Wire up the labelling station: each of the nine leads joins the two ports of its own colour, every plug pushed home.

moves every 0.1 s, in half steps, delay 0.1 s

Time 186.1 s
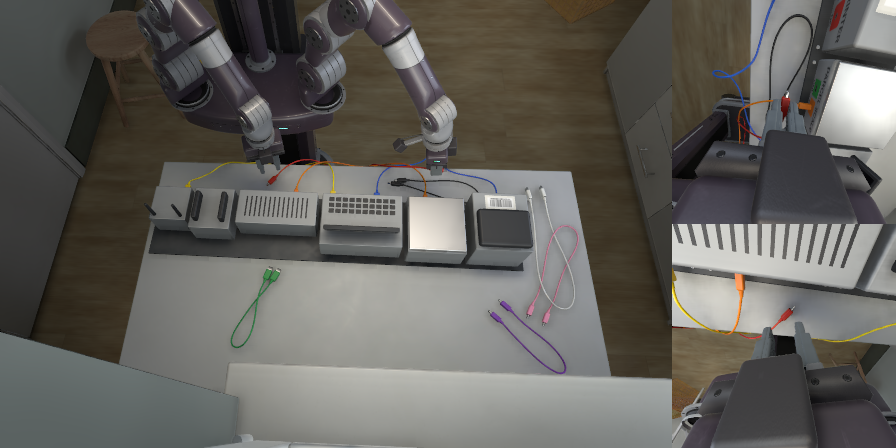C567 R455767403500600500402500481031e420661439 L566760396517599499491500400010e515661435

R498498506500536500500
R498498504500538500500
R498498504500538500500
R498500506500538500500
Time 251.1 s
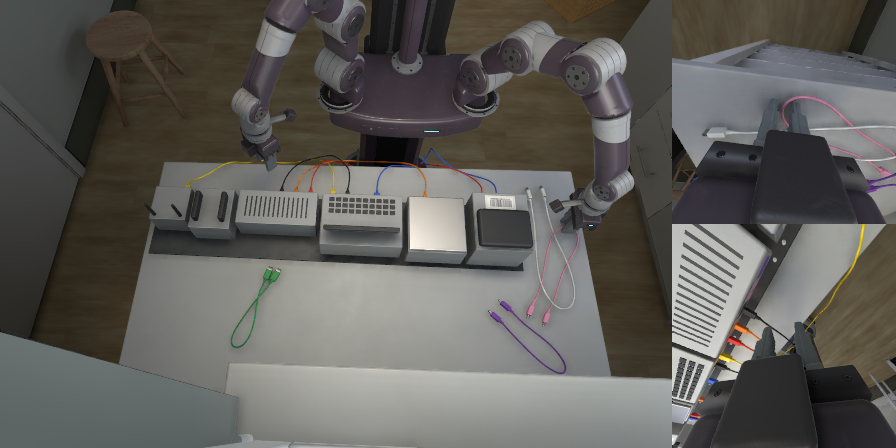C567 R455762404500600500433500574031e489657442 L655788367500600500490500400018e629679407

hold
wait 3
L498496500
L498488500
L498476498
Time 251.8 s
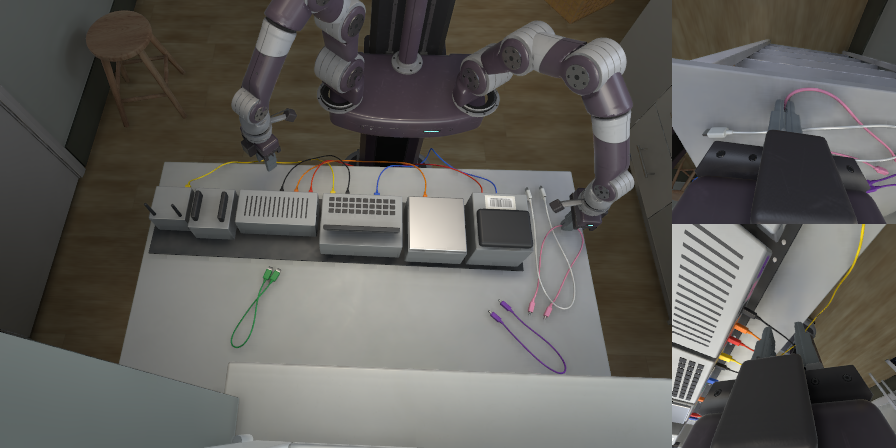C567 R455762404500600500433500574031e489657442 L655788367500600500490500400003e629679407

L496468498498500500500
L496458496496502498500
L496450494496502496500
L496442490494500496500
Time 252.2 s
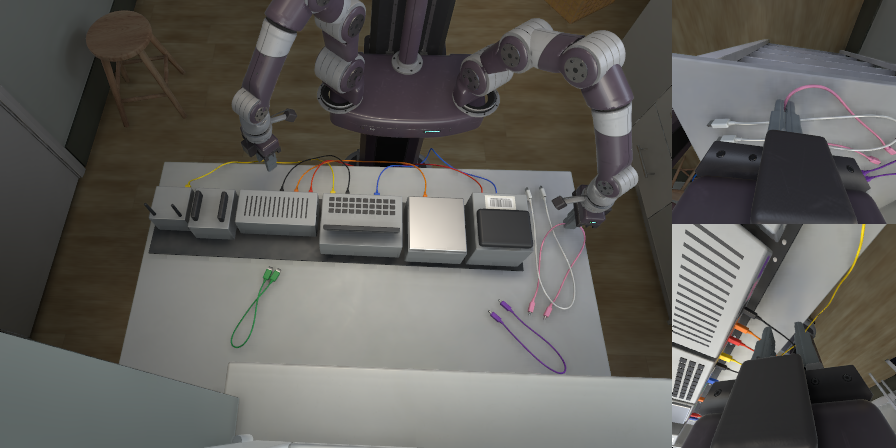C567 R455762404500600500433500574031e489657442 L654780366501600498489498401003e626674411

L495436488490502494500
L495426484488502493500
L493420482486502491500
L493416480484502491500
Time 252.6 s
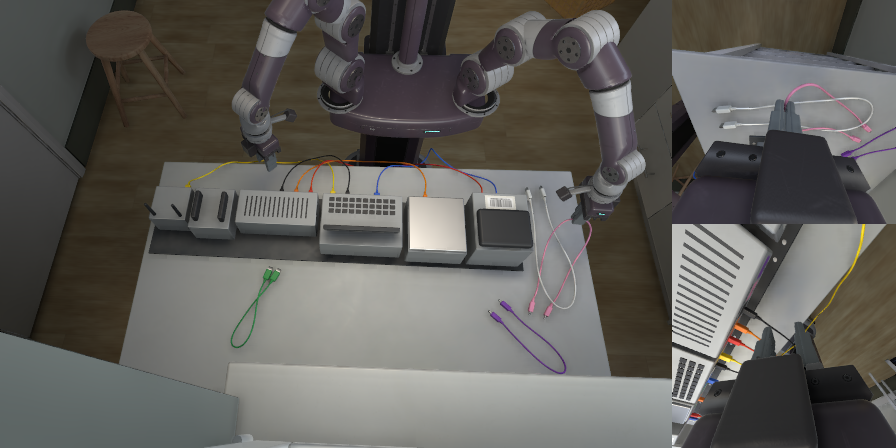C567 R455762404500600500433500574031e489657442 L653766363506599490488491401003e620666418

L493416478482502491500
L495414476480502491500
L495416478479502489500
L493414478479502489500
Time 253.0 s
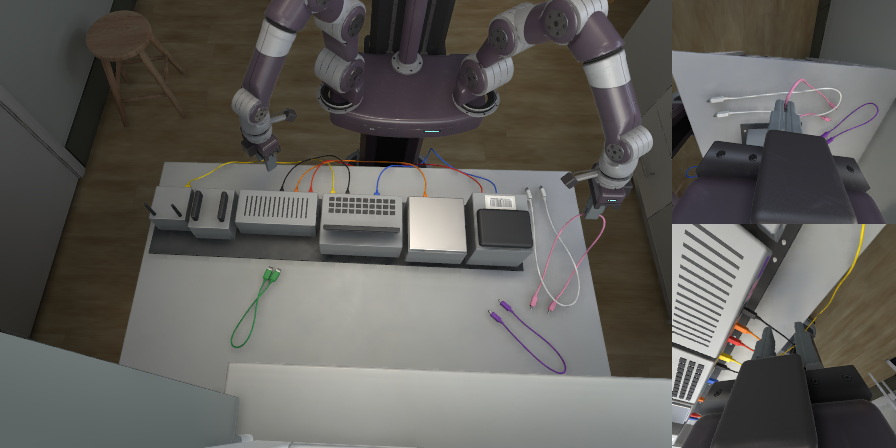C567 R455762404500600500433500574031e489657442 L652750358512597478486480403003e615661425

L493414480479502489500
L495412480480502491500
L495414482482502491500
L497416486482504491500
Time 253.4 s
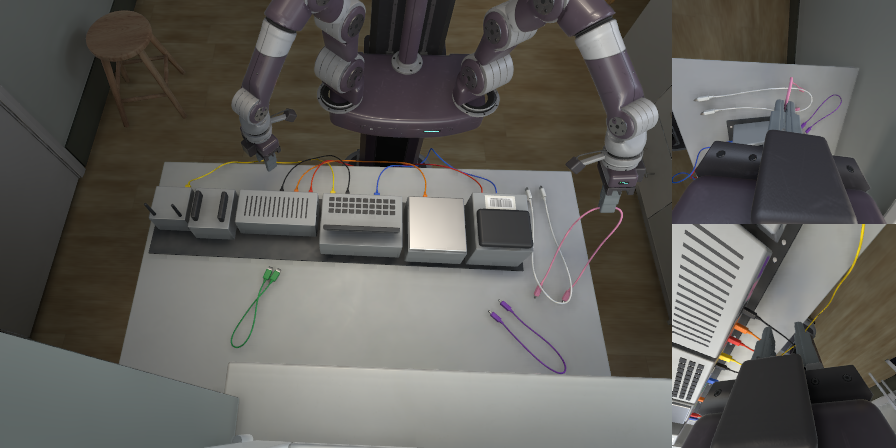C567 R455762404500600500433500574031e489657442 L651729353520590462482465408003e607656435

L497418488482504491500
L498422490484502491500
L500428492486502491500
L500436494486502493500
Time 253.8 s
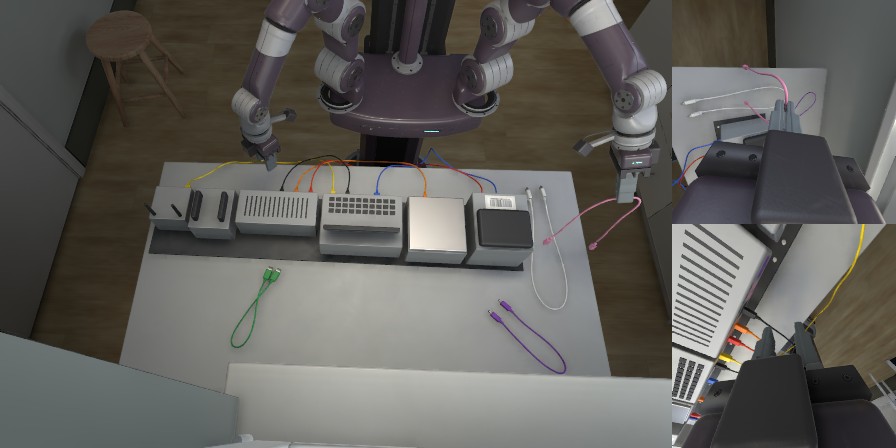C567 R455762404500600500433500574031e489657442 L650712350525583450477455414003e604654441

L500442496488502493500
L500450498490502492500
L500456498490502492500
L500464498492502494500
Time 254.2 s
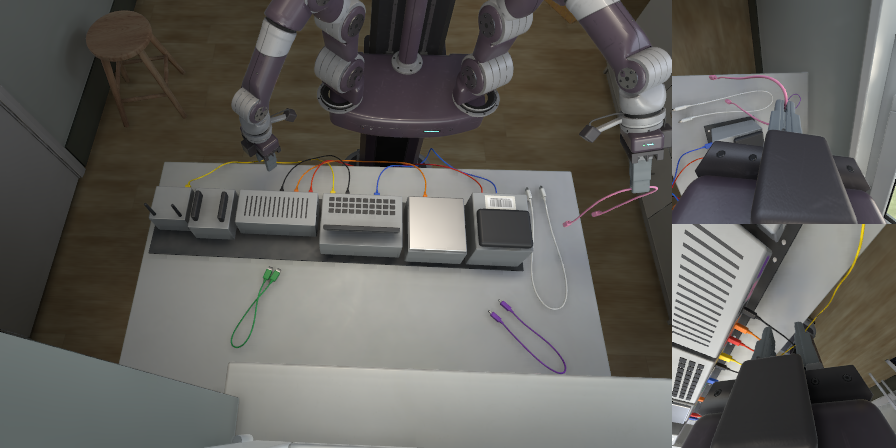C567 R455762404500600500433500574031e489657442 L650700349529577443473449418003e602653445

L500472498492502496500
L500480500494502496500
L500486500496502494500
L500488500496502496500
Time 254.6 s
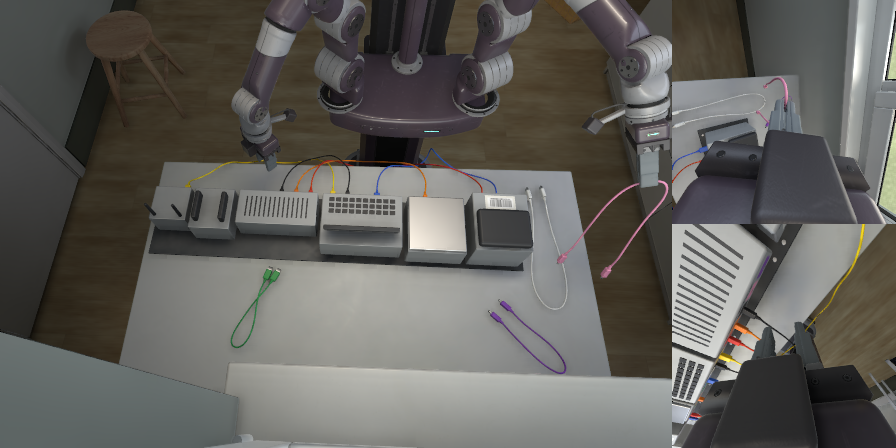C567 R455762404500600500433500574031e489657442 L650695349531573438470446421003e601652447

L500490500498502498500
L502492502498502498500
L500496502500502496500
L500498502
